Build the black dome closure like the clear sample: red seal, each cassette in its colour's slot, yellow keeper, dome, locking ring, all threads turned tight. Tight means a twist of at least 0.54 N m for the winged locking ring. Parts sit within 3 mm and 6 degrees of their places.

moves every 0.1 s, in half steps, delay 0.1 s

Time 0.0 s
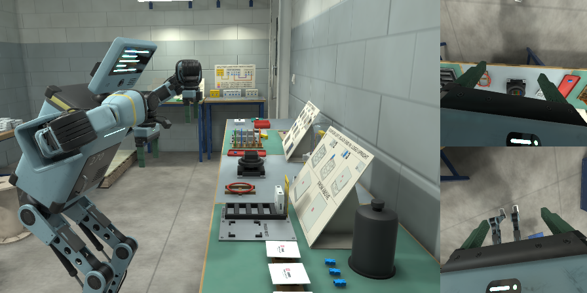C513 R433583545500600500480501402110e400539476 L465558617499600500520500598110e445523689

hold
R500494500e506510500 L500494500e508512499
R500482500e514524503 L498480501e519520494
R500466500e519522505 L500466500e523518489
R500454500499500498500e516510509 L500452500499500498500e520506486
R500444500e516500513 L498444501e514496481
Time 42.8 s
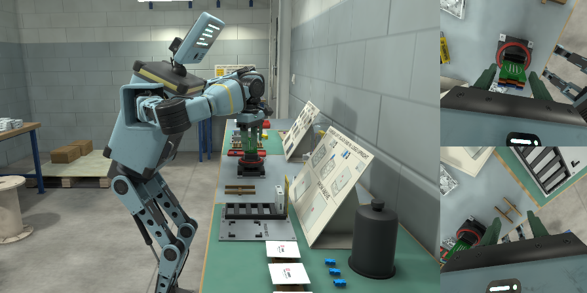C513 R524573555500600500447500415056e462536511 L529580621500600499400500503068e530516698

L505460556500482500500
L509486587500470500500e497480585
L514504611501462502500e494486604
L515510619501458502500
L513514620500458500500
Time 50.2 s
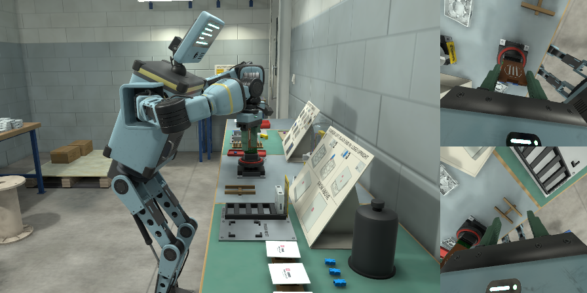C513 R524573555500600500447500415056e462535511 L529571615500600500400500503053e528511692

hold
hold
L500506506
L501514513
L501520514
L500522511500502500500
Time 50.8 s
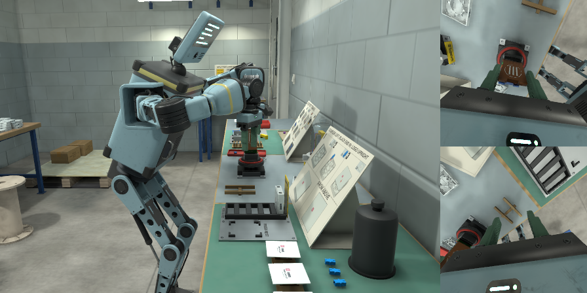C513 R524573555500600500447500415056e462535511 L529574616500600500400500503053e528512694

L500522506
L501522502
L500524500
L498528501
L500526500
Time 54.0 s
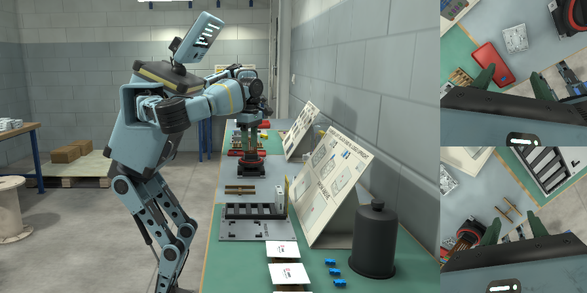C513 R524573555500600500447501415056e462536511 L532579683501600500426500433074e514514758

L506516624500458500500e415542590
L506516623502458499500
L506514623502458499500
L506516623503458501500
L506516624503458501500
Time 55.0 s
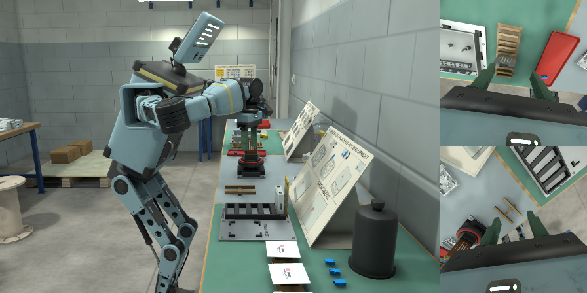C513 R524573555500600500447501415056e462536511 L535587746500600499492499400074e472538790

L502510510
hold
L500500500
hold
L502502499
L502512499
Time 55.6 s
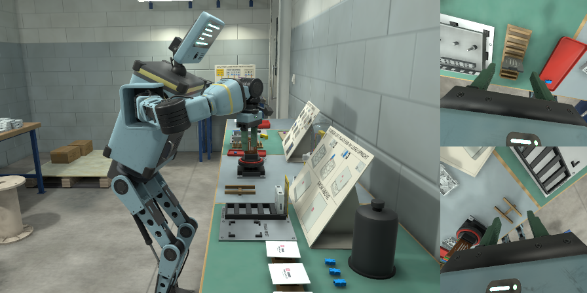C513 R524573555500600500447500415056e462536511 L535589750500600500496500400074e470539791

L500526500
L500540500
L500548500500502500500
L500542500
L500530500500500500460
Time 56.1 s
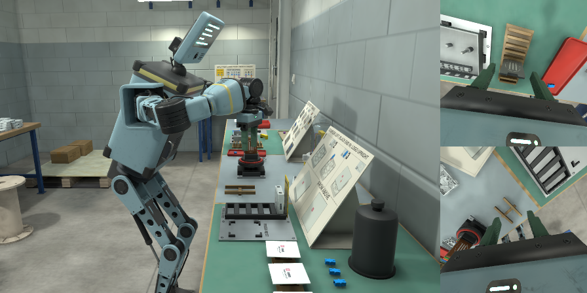C513 R524573555500600500447500415056e462536511 L536596750500600500496500400074e470540791

L500518500500500500460
L500508500500500500460
L500502500500500500460
L500502500500500500490
L500502500500500500490
L500502500500500500490
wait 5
L501488502
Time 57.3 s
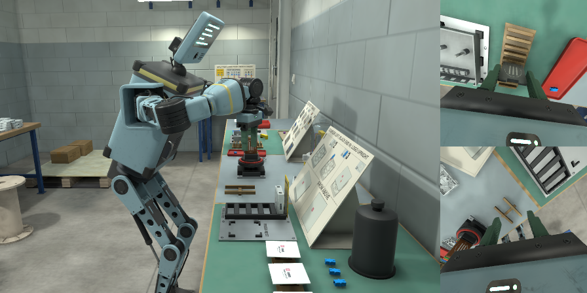C513 R524573555500600500447500415056e462536511 L536601750500600500495500400053e471540791

L500472500
L498448494
L498434484500504500500
L499440453500516500500
L498454419500526500500
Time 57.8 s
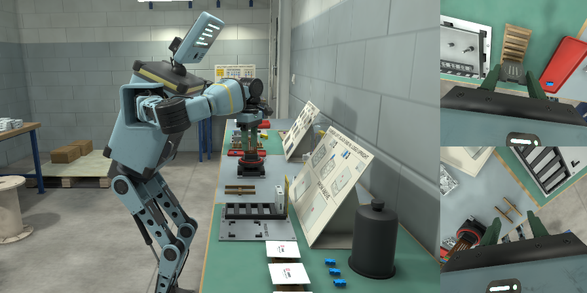C513 R524573555500600500447500415056e462536511 L535592748500600500494500400053e471539791

L497462394500534500500e568458477
Re503502501 L495464379500540500500e579444466
L496464375500540500500e586436455
L494464377500540500500
L494460376498540501500
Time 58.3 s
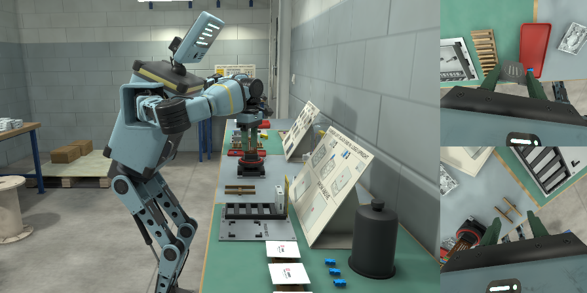C513 R524574555500600500447500415056e462536511 L534581720500600501463501407053e489527783

L494464377498540501500
L496464375498540501500e578442413
L496464375498540501500e571442403
L496462375498540501500e563452400
L496462375498540501500e557460394
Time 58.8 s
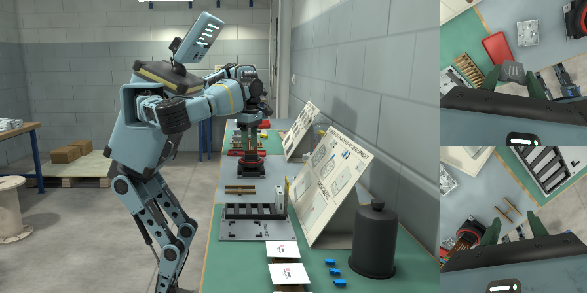C513 R524573555500600500447500415056e462536511 L532570687500600501431501427053e511511761

L494464377500540500500e548466388
L494462376500540500500e540468383
L494464376498540501500e530476387
L496462377498540501500e523482383
L496464377499540498500e514486378
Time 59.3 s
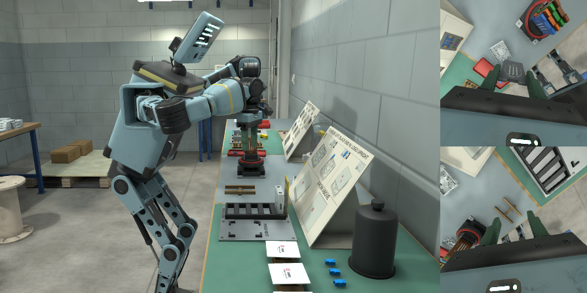C513 R524573555500600500447500415056e462536511 L531560653500600501409500458053e523502730

L495462379499540498500e505488382
L495466384500538500500e498496387
L496472396500534500500e492500398
L498496423497526499500e494508425
L498516447497520499500e498514451
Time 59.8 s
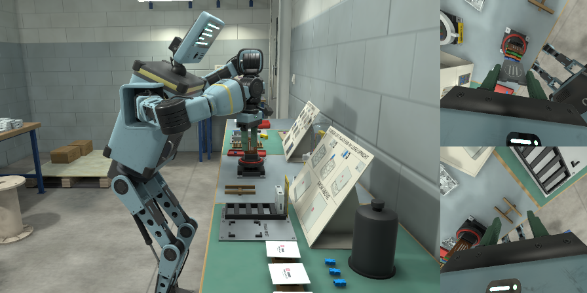C513 R524573555500600500447500415056e462536511 L529551622500600501400500493053e524500698

L500540468500512500500e503522471
L500554478500506500500
L500570489
L501578497
L501566502
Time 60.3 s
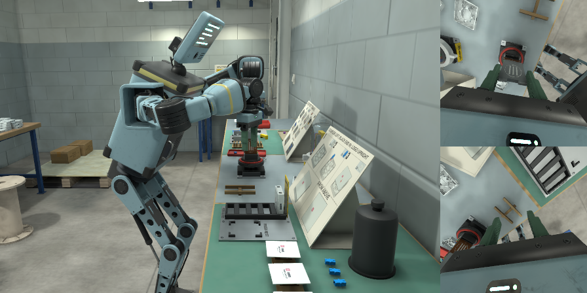C513 R524573555500600500447500415056e462536511 L529562612500600501400500503053e525506690

L501542502
L500520500
hold
hold
hold
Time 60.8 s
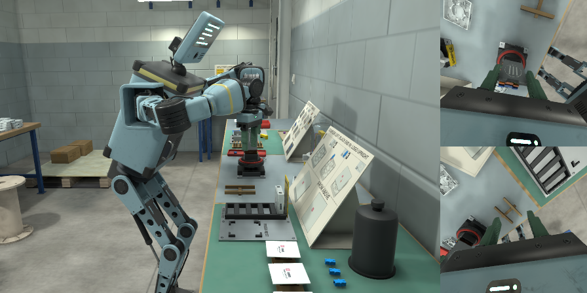C513 R524573555500600500447500415056e462536511 L529573613500600500400500503053e527511690

L500506506
L500514511
L501520513
L500520511497500499500
L500522506
L501522502500500500500
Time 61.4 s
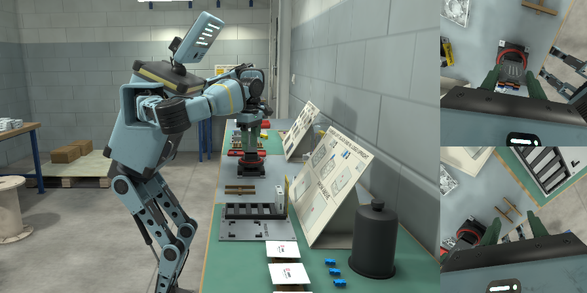C513 R524573555500600500447500415056e462536511 L529576615500600500400500503053e528513692

L500526500
L499530498
L498526501
L498518501
L498510501
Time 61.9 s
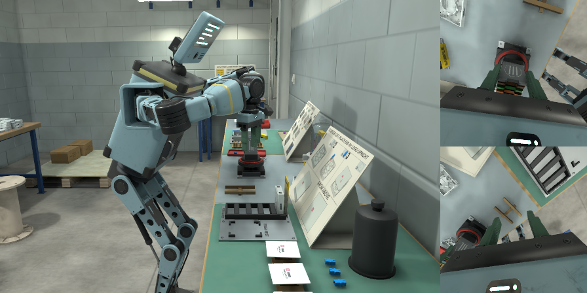C513 R524573555500600500447500415056e462536511 L529583615501600500400501503053e529516692

hold
hold
L500506500500500500515
hold
hold
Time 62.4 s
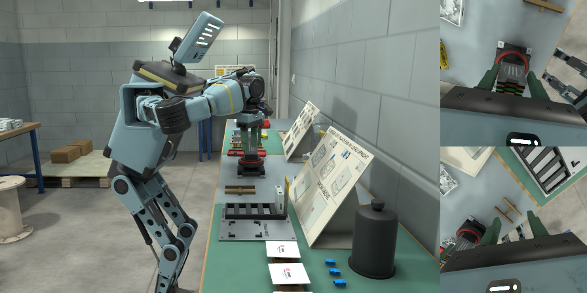C513 R524573555500600500447500415056e462536511 L529585615501600500400501503067e529517692

hold
hold
hold
L500484500e497488499
L501468502e494478500
L502450510e494470511
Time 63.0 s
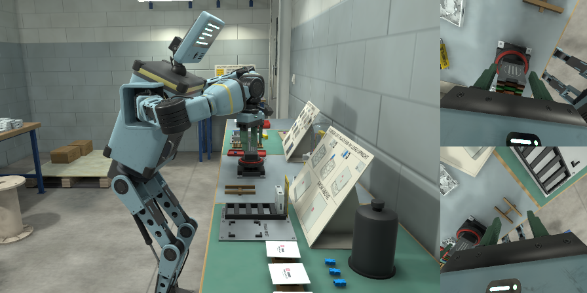C513 R524573555500600500447500415056e462536511 L529582615501600500400501503068e529516692

L504444526501498502476
L511456560500496500500
L515486593500494500500
L522504614500492500500
L523514622501490502500e497504617
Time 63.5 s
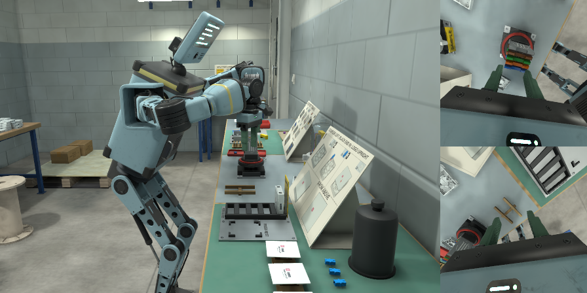C513 R524573555500600500447501415056e462536511 L532573630501600499400501500044e529510705

L522520625501490502500e489508618
L522522625500490500500e480512618
L522522625502490499500
L521524623503492501500
L523524622501492502500
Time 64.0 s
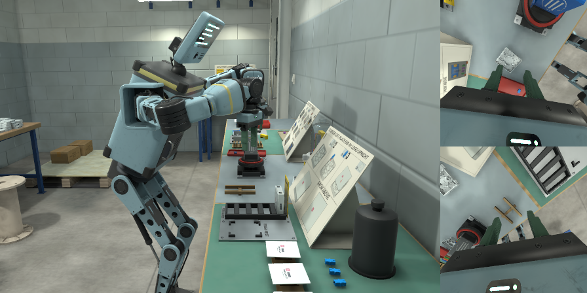C513 R524573555500600500447501415056e462536511 L538579664501600499400501491044e525513737

L523524624500490500500e447524605
L522522627502490499500
L522522625502490499500
L522524625503490501500
L523524624503492501500
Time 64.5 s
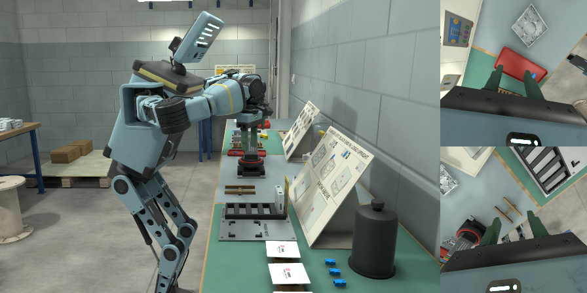C513 R524573555500600500447501415056e462536511 L544585698500600499402500482044e511521765

L523522622502492499500
L522522625500490500500
L521522623500490500500e439526546
L522524625502490499500e444522537
L523524622502492499500e453518527
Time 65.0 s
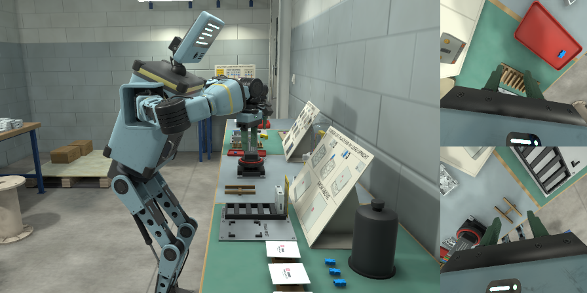C513 R524573555500600500447501415056e462536511 L550591732500600499404500474044e493530781

L523524624502492499500
L523522624502490499500
L522522625501490502500
L521522623500490500500
L521524623502490499500
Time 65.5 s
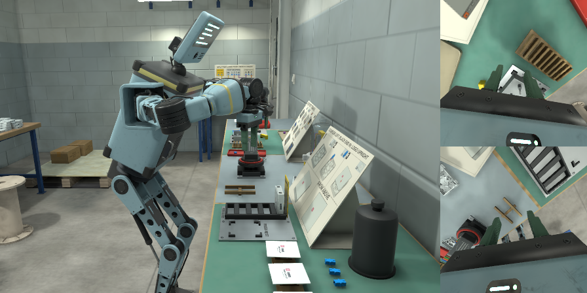C513 R524573555500600500447501415056e462536511 L556597765500600499406500465044e483535787

L522524625502490499500
L524522622502492499500
L523520611502492499500
L520518593502492499500e535494484
L513518559
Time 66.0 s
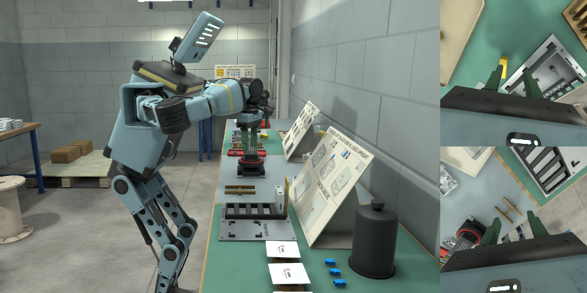C513 R524573555500600500447500415056e462536511 L562604797500600500410500457044e486536785

L508516531
L504512509
L503504501
hold
hold
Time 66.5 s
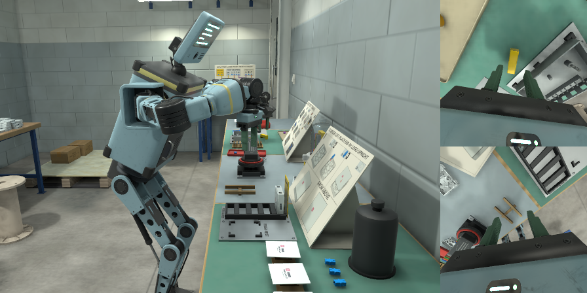C513 R524573555500600500447500415056e462536511 L563607804500600500410500456044e490536783

hold
L504508499500494500500
L507516497498490501500
L507530497498490501500
L506540500500494500500
L502536499
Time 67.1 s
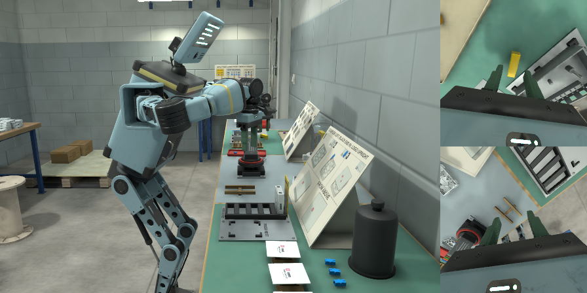C513 R524573555500600500447500415056e462536511 L565610803500600500413500452044e493537782

L500524500500500500460
L500512500500500500460
L500504500500500500464
L500502500
hold
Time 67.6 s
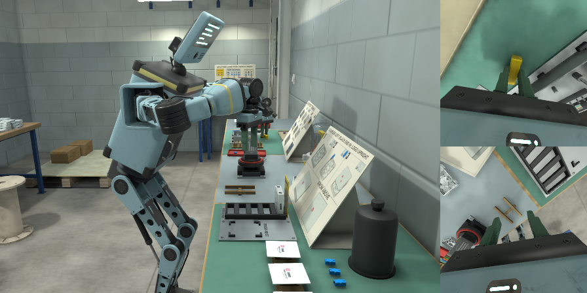C513 R524573555500600500447500415056e462536511 L565616803500600500413500451019e494539781

hold
L500488500
L499472498
L497452488
L494440474500502500500
L491442450500504500500
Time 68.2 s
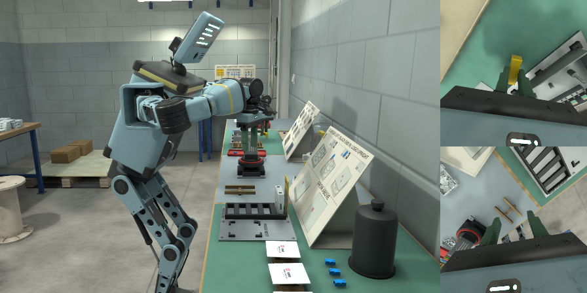C513 R524573555500600500447500415056e462536511 L565610802500600500413500451019e492537782

L486454428500506500500
L483464403500508500500
L479470388498510501500
L477472378498510501500
L477474378498510501500
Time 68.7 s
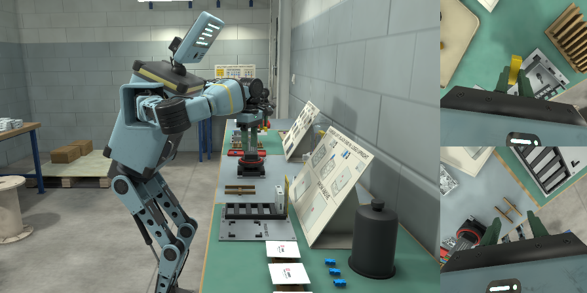C513 R524573555500600500447500415056e462536511 L560598781500600500410500457019e483535786

L478474380498510501500e509488496
Re500496500 L477474378498510501500e518482491
L477474378498512501500e528482489
L477474378499512503500e535482480
L478470375498510501500e544474474
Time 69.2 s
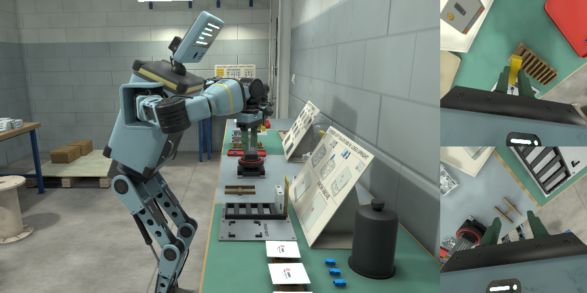C513 R524573555500600500447500415056e462536511 L554591748500600500406501466019e486533785

L477472376500510500500e550470469
L478474380500510500500e554472463
L478474380498510501500e558466456
L478474380498510501500e562464445
L478472380498512501500e562462439
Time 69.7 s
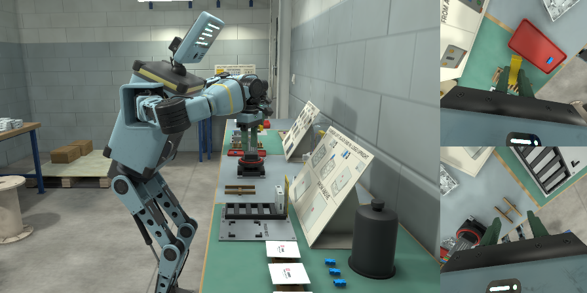C513 R524573555500600500447500415056e462536511 L548583715500600500403500475019e500525776

L477472378498512501500e564462427
L478472380498510501500e560464423
L477472378498510501500e557464415
L477472378500510500500e554466403
L476472380500510500500e545466402
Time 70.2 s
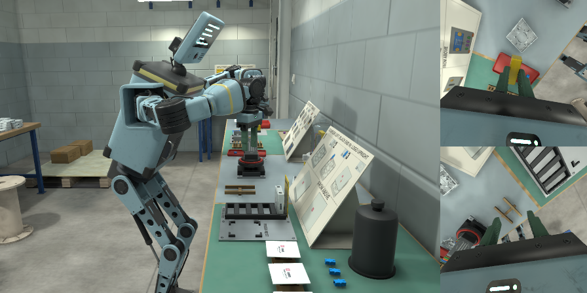C513 R524573555500600500447500415056e462536511 L541576683500600500401500484019e516514756

L477474382498510501500e539472397
L478470380497512499500e531472393
L478474380500512500500e525478389
L478474380500510500500e517482386
L477476382498510501500e509486391
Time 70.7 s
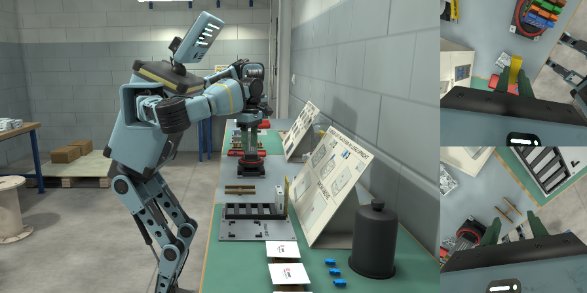C513 R524573555500600500447500415056e462536511 L535568650500600501400500495019e526506726

L479482392497510499500e501490400
L483492408497508499500e497496411
L488502438
L494508468500502500500
L499506487
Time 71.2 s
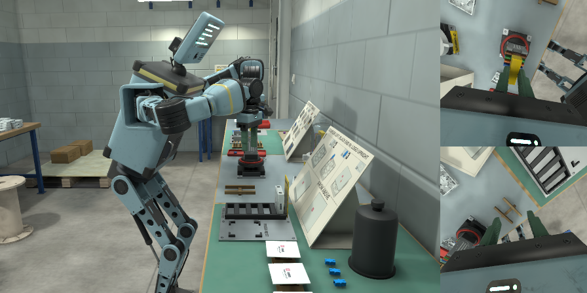C513 R524573555500600500447500415056e462536511 L530565624500600500400500502019e527504701

hold
hold
hold
L500510500
L500522500502502499500
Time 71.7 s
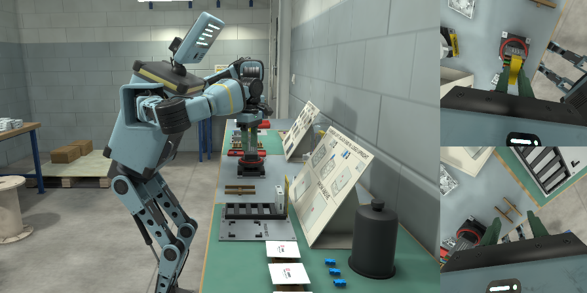C513 R524573555500600500447500415056e462536511 L529566622500600500400500503019e527505699

L500528500
L500526500
L500524500
L500522500
L500520500
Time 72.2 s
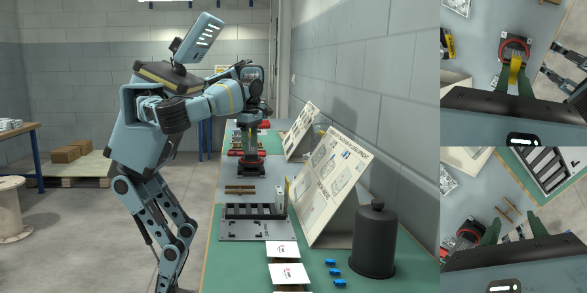C513 R524573555500600500447500415056e462536511 L529573622500600501400500503019e528508698

L500516500
L500508500
hold
L500500500
hold
L500500500500500500517
hold
